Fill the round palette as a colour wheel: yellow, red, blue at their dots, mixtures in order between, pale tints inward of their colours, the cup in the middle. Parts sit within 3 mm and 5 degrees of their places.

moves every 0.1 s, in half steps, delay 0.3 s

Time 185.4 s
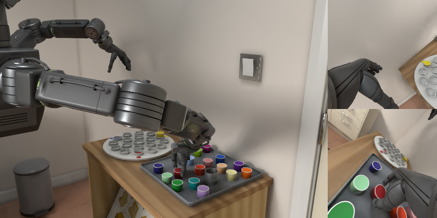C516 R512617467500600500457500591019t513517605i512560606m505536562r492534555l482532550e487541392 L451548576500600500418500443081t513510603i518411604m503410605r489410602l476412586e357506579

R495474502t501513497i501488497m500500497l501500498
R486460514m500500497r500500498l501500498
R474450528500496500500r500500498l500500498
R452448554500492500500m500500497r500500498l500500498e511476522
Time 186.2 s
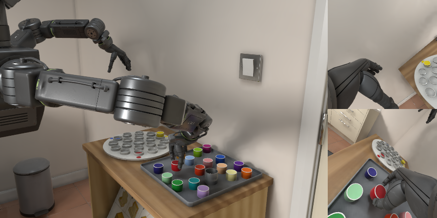C516 R509610471500600500456500590017t513518604i513559605m505537556r492534551l482533546e487539391 L451548576500600500418500443081t513510603i518411604m503410605r489410602l476412586e357506579

R407496607502478501500
R405500606502478501500e520498601
R408502605502480501500
R414508595500482500500
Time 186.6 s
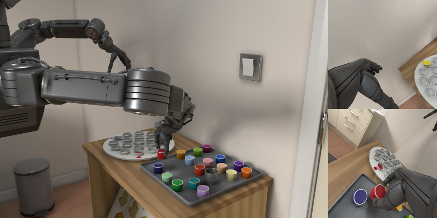C516 R496607486500600499448501585017t513518604i513559605m505537554r492534549l482534544e491536401 L451548576500600500418500443081t513510603i518411604m503410605r489410602l476412586e357506579

R427514580500486500500r500501499l500501499
R446520558
R465522538503494499500
R479518520
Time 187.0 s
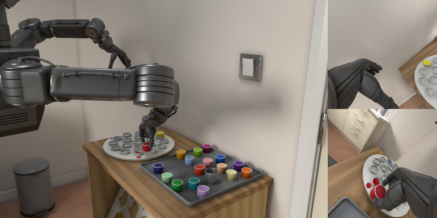C516 R482607502500600499439501579018t513518604i513559605m505538553r492534548l482534544e493536417 L451548576500600500418500443081t513510603i518411604m503410605r489410602l476412586e357505579

hold
hold
hold
hold
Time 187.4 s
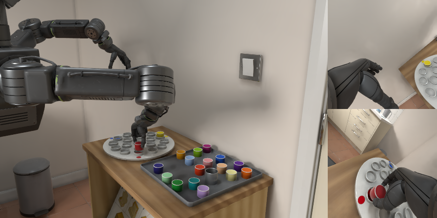C516 R475610510500600500435501576018t513518604i513559605m505538553r492535547l482535543e493538425 L451548576500600500418500443081t513510603i518411604m503410605r489410602l476412586e357506579

hold
hold
R501500496
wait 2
R499498497
